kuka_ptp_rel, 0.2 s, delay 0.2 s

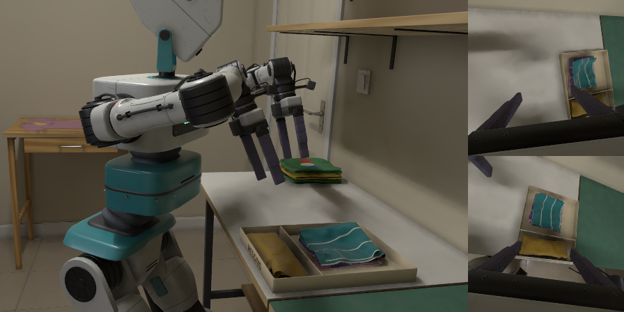R joints 106 20 -81 126 -93 97 -113, 370 -26 200, 41 5 -91, 56 -80 21, 128. L joints 126 73 -102 135 102 -85 98, 366 251 198, 28 -12 -95, 55 -79 26, 128. Torso joints 305. Base. Camera 682 -1099 513, -34 91 -23, 93 36 5

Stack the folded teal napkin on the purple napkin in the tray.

END
